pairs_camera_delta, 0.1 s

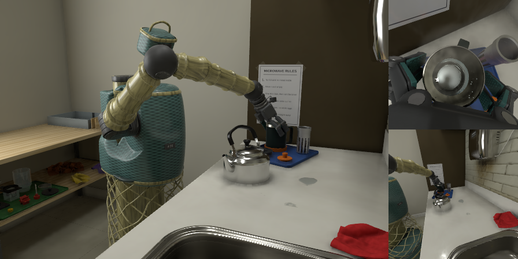R 382 4 1462, 55 76 35, 31 20 -93, 112. Camera 407, 0 -98 -21

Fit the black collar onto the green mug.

position x=+0 y=+0 z=+0 rotation rx=-0.1 ry=+0.0 rz=+0.0
